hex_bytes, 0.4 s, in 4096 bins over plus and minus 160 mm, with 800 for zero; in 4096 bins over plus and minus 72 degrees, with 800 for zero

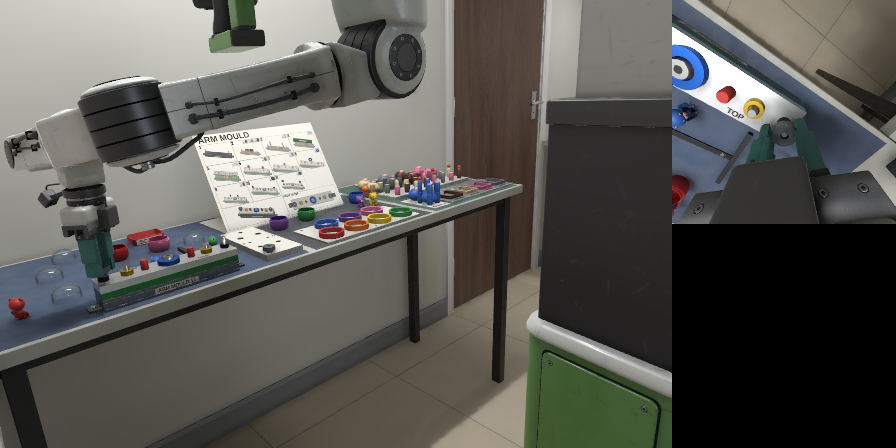R -459 291 831, 0 100 0, -10 0 -99, 28. Base. Camera 1171, -2 27 96, 100 7 0

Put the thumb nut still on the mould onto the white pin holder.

8008067F8801807252FFF800800800
